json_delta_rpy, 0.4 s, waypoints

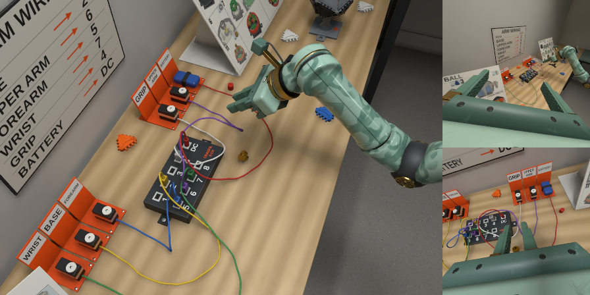R 613 -318 158, 72 1 -69, 0 -100 -2, 22. L 454 296 404, 65 -72 -24, -76 -63 -18, 110. Base. Camera 392 231 826, 25 -52 -82, -92 -39 -4

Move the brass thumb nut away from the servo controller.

{"right": {"position": {"x": -3.9, "y": 9.2, "z": -15.0}, "rotation": {"roll": -0.2, "pitch": 8.2, "yaw": -0.5}, "grip": 0.40}, "left": {"position": {"x": -0.9, "y": 0.3, "z": 0.2}, "rotation": {"roll": 0.1, "pitch": -0.1, "yaw": 0.1}}, "base": {"forward": -0.1, "left": -0.1, "turn_left": 0.1}}
